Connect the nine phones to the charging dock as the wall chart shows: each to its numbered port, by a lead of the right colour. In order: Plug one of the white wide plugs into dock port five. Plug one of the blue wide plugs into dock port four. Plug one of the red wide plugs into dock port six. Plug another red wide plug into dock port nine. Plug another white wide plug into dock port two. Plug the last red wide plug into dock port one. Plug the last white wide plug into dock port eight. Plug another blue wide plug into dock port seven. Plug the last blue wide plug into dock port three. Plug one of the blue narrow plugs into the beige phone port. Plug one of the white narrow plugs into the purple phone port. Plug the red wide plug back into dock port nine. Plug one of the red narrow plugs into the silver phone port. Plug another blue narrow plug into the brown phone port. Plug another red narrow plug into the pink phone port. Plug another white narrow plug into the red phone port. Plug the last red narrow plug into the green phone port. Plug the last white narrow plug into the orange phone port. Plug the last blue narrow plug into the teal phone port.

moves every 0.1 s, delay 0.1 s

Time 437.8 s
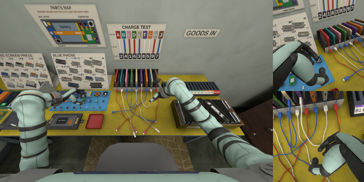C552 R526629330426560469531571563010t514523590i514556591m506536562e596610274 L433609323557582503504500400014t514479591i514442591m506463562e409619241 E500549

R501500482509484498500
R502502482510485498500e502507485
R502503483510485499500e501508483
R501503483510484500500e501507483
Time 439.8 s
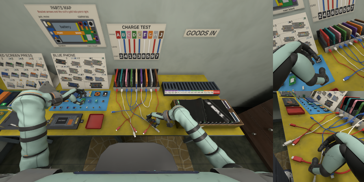C552 R526652301460582458430502572010t514523590i514556591m506536562e597621241 L433609323557582503504500400014t514479591i514442591m506463562e409619241 E500549

hold
R501499499500500500500
R501498499
R499499498
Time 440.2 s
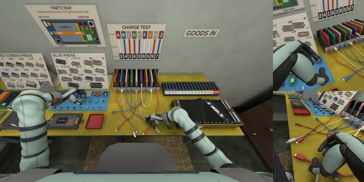C552 R525654300460582458427500569010t514523590i514556591m506536562e597621241 L433609323557582503504500400014t514479591i514442591m506463562e409619241 E500549

R494504491
R489510484
R487513483501500500500
R488515485
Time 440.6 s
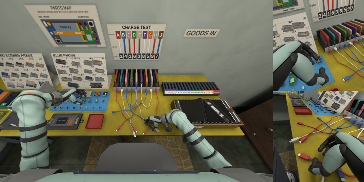C552 R523656297460582458428500569010t514523590i514556591m506536562e595622238 L433609323557582503504500400014t514479591i514442591m506463562e409619241 E500549

R493513490
R497510495500500499500
R499505498
hold
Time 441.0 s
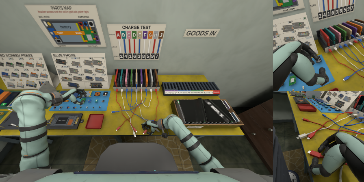C552 R519662293461582459428500569010t514523590i514556591m506536562e591623234 L433609323557582503504500400014t514479591i514442591m506463562e409619241 E500549

hold
Rt500505501i500496501
hold
Ri501495500
Ri501495500
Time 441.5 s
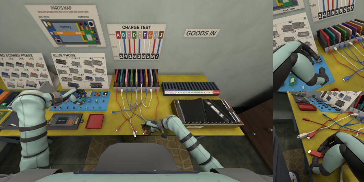C552 R519663293461582459428500569007t515525591i515553592m506536562e591623234 L433609323557582503504500400014t514479591i514442591m506463562e409619241 E500549

Ri501495500
Rt499500500i500499500
Rt500504497i501495497m500500499
Rt501511494i502489493m500500497
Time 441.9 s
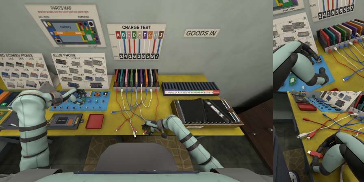C552 R519663293461582459428500569003t515527591i516549592m506536562e591623234 L433609323557582503504500400014t514479591i514442591m506463562e409619241 E500549

Rt501516490i503485489
Rt502515491i503485490m500500497
R501497500t501515492i502485491m500500497
R501494500t501513494i502487493
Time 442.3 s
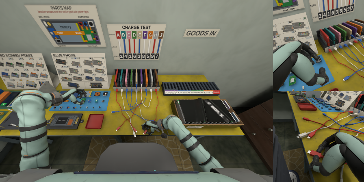C552 R519663293461582459428500569002t516528590i516549591m506536559e591623234 L433609323557582503504500400014t514479591i514442591m506463562e409619241 E500549

R501489501t500512494i502488493m500500497
R502485502t500507497i501492496
R504482503m500500497e505498505
R505481504e506498506
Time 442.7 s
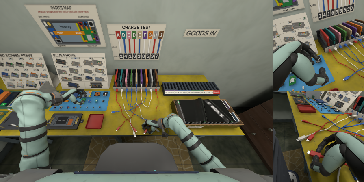C552 R520658294461582459428500569002t515528590i517548592m506536556e593623235 L433609323557582503504500400014t514479591i514442591m506463562e409619241 E500549

R504485504m500500498e505498506
R503492502
hold
Rm500501499
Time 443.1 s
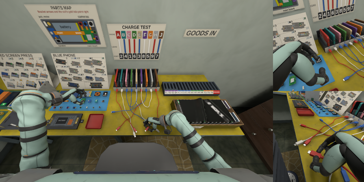C552 R521653295461582459428500569002t515528590i515548592m506536554e595622237 L433609323557582503504500400014t514479591i514442591m506463562e409619241 E500549

R500499499
hold
hold
R500499499
hold
R500499499
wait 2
R501493505498505498500
R503486510495510496500
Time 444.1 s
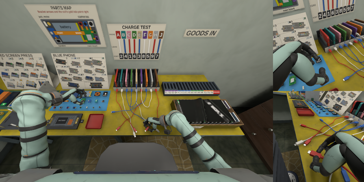C552 R521653295461582459428500569003t515528590i515548592m506537553e595622237 L433609323557582503504500400014t514479591i514442591m506463562e409619241 E500549

R503484512493513495500
R503485512492515495500
R503485511492516495500
R503485511492516496500t502508496i502491495e497500509
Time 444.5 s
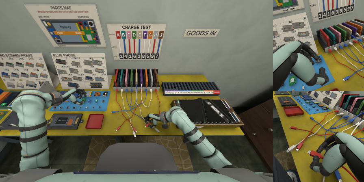C552 R522648300459581458442512581003t515528590i515548592m506537553e596621241 L433609323557582503504500400014t514479591i514442591m506463562e409619241 E500549

R503485511491516497500i502492495e496500510
R503486511491516497500i501492495e498499513
R504487512491516497500e499499515
R504487513490515498500e499498516
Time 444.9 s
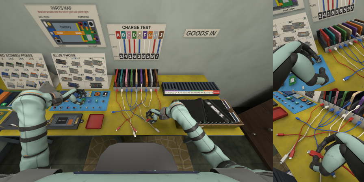C552 R523642305453578458464526589002t516528590i517548592m506537553e595621245 L433609323557582503504500400014t514479591i514442591m506463562e409619241 E500549

R504488514490515499500
R504489514490516499500
R504490514490516499500
R504491515491516500500
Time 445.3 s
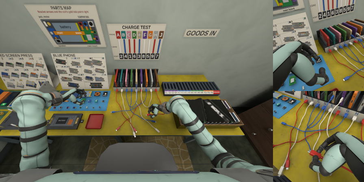C552 R524637312445572459486541590003t516527590i515548591m506537553e595620252 L433609323557582503504500400014t514479591i514442591m506463562e409619241 E500549

R505492515491516501500
R505493515491516502500
R505494516491516503500e496498510
R504496516491516503500e495499509
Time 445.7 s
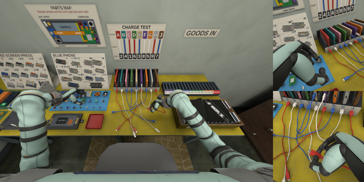C552 R526634319434566463507554584003t516527590i515548591m506537553e595618258 L433609323557582503504500400014t514479591i514442591m506463562e409619241 E500549

R505498516491516503500e496499509
R505499516491516504500i502491495e496499507
R505499516492516505500t500510495i502490494
R505500516492515505500t500508496i502491495
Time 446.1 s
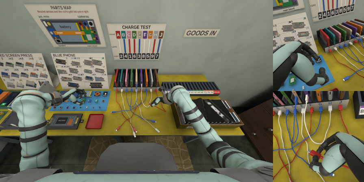C552 R527633327423557472523566571003t516527590i515548591m506537553e593618262 L433609323557582503504500400014t514479591i514442591m506463562e409619241 E500549

R505502516492515506500t501510495i502490494
R505502516493516506500t501512494i503488493
R504502515493516506500t501514493i501487491
R504502515494516507500t501516492i501485490
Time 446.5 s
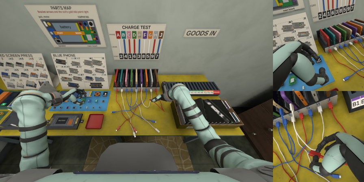C552 R529634335413547485532577556002t516528590i518548592m506537553e591618264 L433609323557582503504500400014t514479591i514442591m506463562e409619241 E500549

R504502515494516508500t502517490i504484488
R504502515494516508500e489505498
R505502515495516508500
R504503515496516508500i504484489
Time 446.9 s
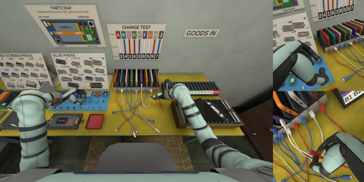C552 R531635343407536503534585540002t516528590i515548592m506537553e588619264 L433609323557582503504500400014t514479591i514442591m506463562e409619241 E500549

R503503515496516509500
R504503515496516509500
R503503515497516509500
R503502515498516509500
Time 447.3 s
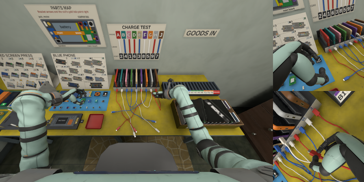C552 R532636350406524523529592526002t516528590i515548592m506537553e583621263 L433609323557582503504500400014t514479591i514442591m506463562e409619241 E500549

R502502514499516510500
R502503515499517510500e490504496
R502503515499517510500e495502498
R501503515500516509500e498501499
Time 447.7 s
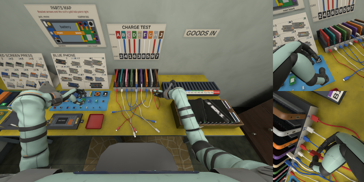C552 R534638359413509548519597516002t516528590i515548592m506537553e578623261 L433609323557582503504500400014t514479591i514442591m506463562e409619241 E500549

R501504516501514508500e499499502
R501504517501511507500e500498506
R500503516501507504500t501516492i504485490e499496510
R500503513t501515492i503486490e498496511
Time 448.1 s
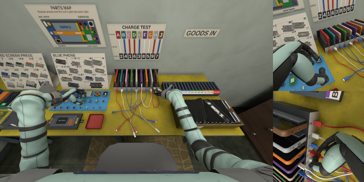C552 R534639366422500563511598514002t516528590i515548592m506537553e578622263 L433609323557582503504500400014t514479591i514442591m506463562e409619241 E500549

R501501507t500510495i502490494m500501499
Rt500507496i502492495
hold
hold
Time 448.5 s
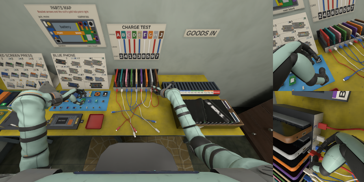C552 R534641370424499565511598514003t516527591i515548592m506538552e578621265 L433609323557582503504500400014t514479591i514442591m506463562e409619241 E500549

hold
R500499504499498506500
R500499508499496511500
R500498506500497508500
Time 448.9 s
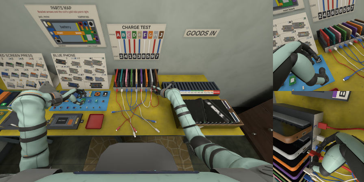C552 R534641371423497564507599513003t516527590i517548591m506538552e578621267 L433609323557582503504500400014t514479591i514442591m506463562e409619241 E500549

hold
R501498501
R500498502
R499498501
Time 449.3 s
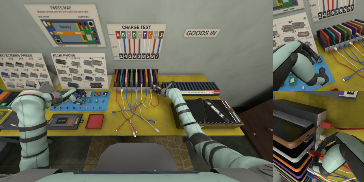C552 R534640373422491562500599513003t516527590i517548591m506538552e578620269 L433609323557582503504500400014t514479591i514442591m506463562e409619241 E500549

R498499500
R499500500
R500501500
R501501500499499500500
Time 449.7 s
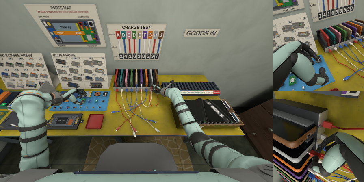C552 R533641374422491562500599514003t515527590i517548591m506538552e577619270 L433609323557582503504500400014t514479591i514442591m506463562e409619241 E500549

R501501500497497500500
R502498500492495500500t502510496i501491494m500500501
R503496500488492499500t502509497i500492495
R503495501489491499500t502511496i500490494
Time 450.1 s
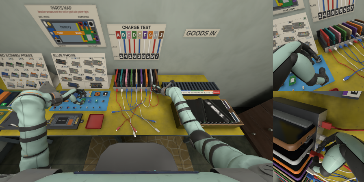C552 R534641374418496558499600505003t515527590i518548591m506538552e580616275 L433609323557582503504501400014t514479591i514442591m506463562e409619241 E500549

R503495501491493500500t502513495i500488493
R502496501496498500500t503515493i502487492
R501497501501503500500t503516491i502485490
R500497501502503500500t504517490i503484488
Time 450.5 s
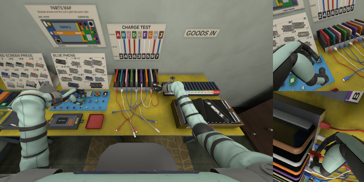C552 R534640374414502552500600495003t514527590i516548592m506538553e582614278 L433609323557582503504500400014t514479591i514442591m506463562e409619241 E500549

hold
hold
hold
hold
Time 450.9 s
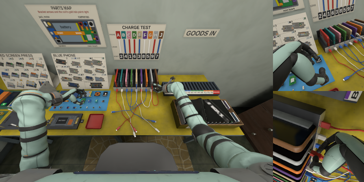C552 R534640374416501554500600497003t515527590i515548591m506538553e581614278 L433609323557582503504500400014t514479591i514442591m506463562e409619241 E500549

hold
Rt504524484i505479483
Rt505525483i506478482
R501499502498501500500t505526482i506477481
R501499503495501500500i506477480
R501499504493500500500
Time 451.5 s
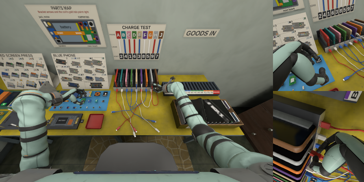C552 R534640374416502554500600496003t515527591i515547591m506538553e581614278 L433609323557582503504501400014t514479591i514442591m506463562e409619241 E500549

R501499506493500500500t504527480
R501500507495501500500
R501500508
hold
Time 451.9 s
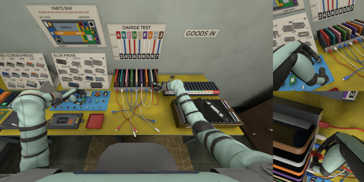C552 R534640376416507555500599487003t514527591i515547591m506538553e582612282 L433609323557582503504501400014t514479591i514442591m506463562e409620242 E500549

hold
R502500504
hold
hold
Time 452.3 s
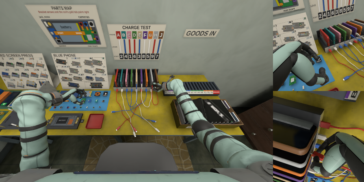C552 R534640376417507555500599487002t513528591i515547591m506538553e582612282 L433609323557582503504501400014t514479591i514442591m506463562e409619242 E500549

hold
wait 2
R501499501t505519489i504483489
R500499500t501505498i501495498
R500499500t500499500i500501500
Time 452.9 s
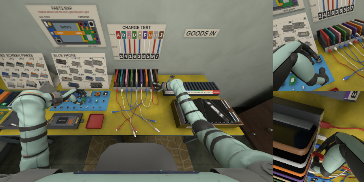C552 R534640376417507555500599487002t514528591i515547592m506538553e582612282 L433609323557582503504501400014t514479591i514442591m506463562e409619242 E500549

Rt500498500
Rt501497500i500502499
R500498498501500500500t501497500i500502500
R500498489505501500500t500495500i499506500m500499502
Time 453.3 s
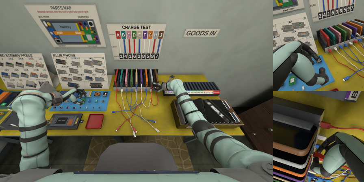C552 R534640375417507555500599487006t513525591i515550592m506538553e582612280 L433609323557582503504500400014t514479591i514442591m506463562e409619241 E500549

R500498481508502500500t500498500m500499505
R500498485506502500500t501500500
Ri500501500m500500505
R500499499m500500505
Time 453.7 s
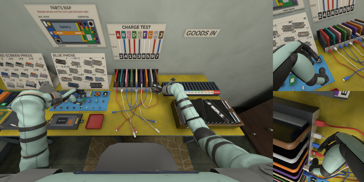C552 R534639370418503557500600495010t514523591i514555592m506537557e583616273 L433609323557582503504501400014t514479591i514442591m506463562e409619241 E500549

hold
Rm500499503
hold
hold
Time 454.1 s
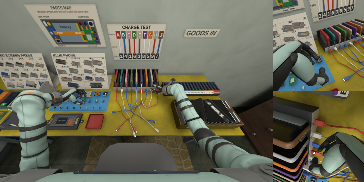C552 R534640370418503557500600495010t514524591i515555592m506537562e583616273 L433609323557582503504500400014t514479591i514442591m506463562e409619241 E500549

hold
hold
hold
hold
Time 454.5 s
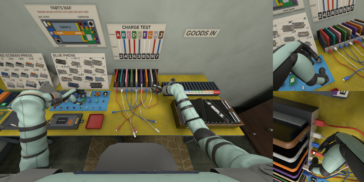C552 R534640370418503557500600495009t514524591i515555592m506536562e583616273 L433609323557582503504500400014t514479591i514442591m506463562e409619241 E500549

hold
hold
hold
hold
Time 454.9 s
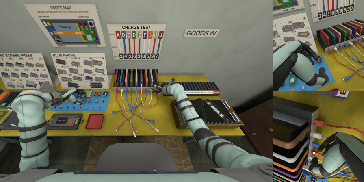C552 R534640370418503557500600495009t514524591i515555592m506536562e583616273 L433609323557582503504500400014t514479591i514442591m506463562e409619241 E500549

hold
hold
hold
hold
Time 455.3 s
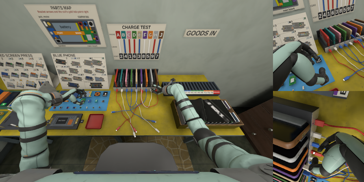C552 R534640370418503557500600495009t514524591i515555592m506536562e583616273 L433609323557582503504500400014t514479591i514442591m506463562e409619241 E500549

hold
hold
R510498492t500498500i500502500
R520497485500500499500
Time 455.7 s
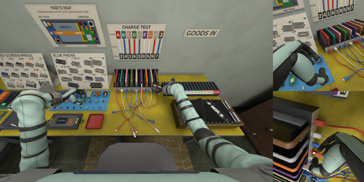C552 R534640370418503557500600495009t514524591i515555592m506536562e583616273 L433609323557582503504500400014t514479591i514442591m506463562e409619241 E500549

R521495482500499495500
R518493483499498489500
R515492486499497485500
R511492487499497483500
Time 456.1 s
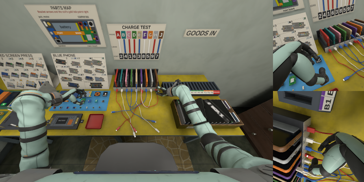C552 R542638364418510556509599494012t514522591i515557592m506536562e590617268 L433609323557582503504500400014t514479591i514442591m506463562e409619241 E500549

R509491488499497483500
R508489488499497483500e509494503
R506489487500496482500e499499502
R505489487500496482500e476512499
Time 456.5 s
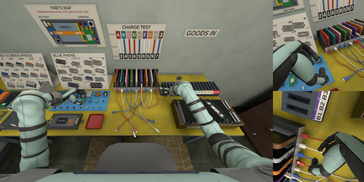C552 R546636358421532553534594494012t514522591i515557592m506536562e596614268 L433609323557582503504500400014t514479591i514442591m506463562e409619241 E500549

R505489488499497483500e459519497
R506491487499497483500e458516497
R505495488499497482500e470509497
R504500490499497482500e482505499
